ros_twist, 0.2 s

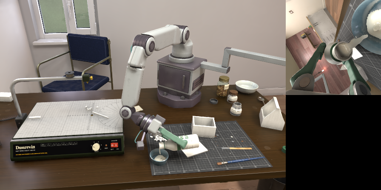R 415 228 826, -18 92 -35, -60 -38 -70, 43. Camera 965 473 1330, -71 -52 -47, -59 81 0

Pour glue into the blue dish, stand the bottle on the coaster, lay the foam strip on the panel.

twist: {linear: {x: 0.001, y: 0.000, z: 0.004}, angular: {x: 0.00, y: 0.00, z: 0.00}}
gripper: {position: 0.036}
